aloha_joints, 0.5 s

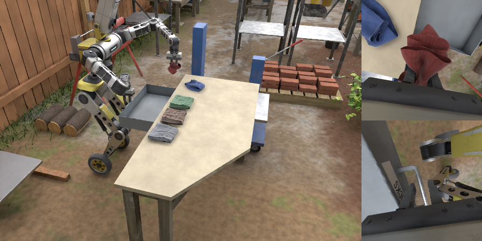R joints 68 24 -114 129 -128 79 24, 209 -63 689, 0 0 -100, -100 1 0, 30. L joints 109 44 -114 92 103 -79 -42, 485 232 883, 0 0 -100, -100 -7 0, 24. Torso joints 324. Base. Camera 1097 -1769 1803, -22 80 -56, 96 27 1
[1.898, 0.763, -1.991, 1.606, 1.804, -1.381, -0.727, 0.22, 1.181, 0.425, -1.997, 2.256, -2.230, 1.378, 0.412, 0.27, 0.324, 0.000, 0.000, 0.000]

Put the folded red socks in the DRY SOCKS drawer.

[1.916, 0.771, -2.015, 1.944, 1.733, -1.304, -0.434, 0.21, 1.350, 0.464, -1.856, 2.422, -2.025, 1.497, 0.461, 0.27, 0.323, 0.000, 0.000, 0.000]
